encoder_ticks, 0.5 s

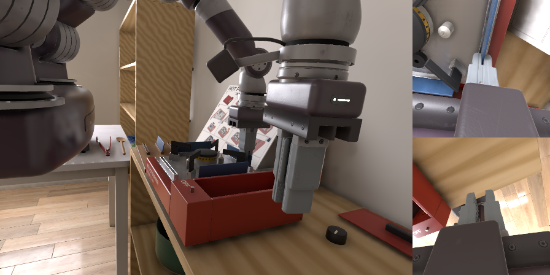R joints 23 18 16 121 0 25 -8, 349 -314 150, 0 0 -100, -26 -97 0, 14. L joints -24 41 27 68 1 44 113, 500 -5 94, 0 -1 -100, 100 0 0, 2. Torso joints 717. Base. Camera 158 -492 262, 41 88 -22, 91 -41 7
2312,2250,2233,3421,2045,2336,1958,14,1780,2517,2353,2817,2054,2551,3337,2,717,0,0,2048

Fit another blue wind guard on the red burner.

2312,2250,2233,3421,2045,2336,1959,14,1778,2517,2355,2818,2047,2549,3344,14,717,0,0,2048
